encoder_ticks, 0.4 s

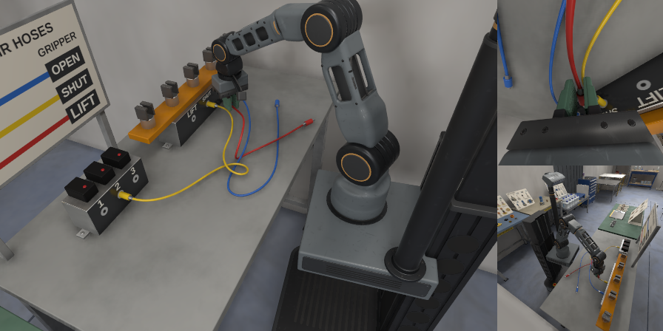R joints 25 19 101 -2 56 18, 474 -201 932, 5 -5 -100, 67 74 0, 14. Torso joints 410. Base. Camera 122 696 1551, 24 -70 -68, -96 -29 -4
2335,2268,3195,2027,2683,2249,14,410,0,0,2048

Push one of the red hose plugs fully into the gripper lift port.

2294,2277,3192,2040,2674,2090,0,410,0,0,2048
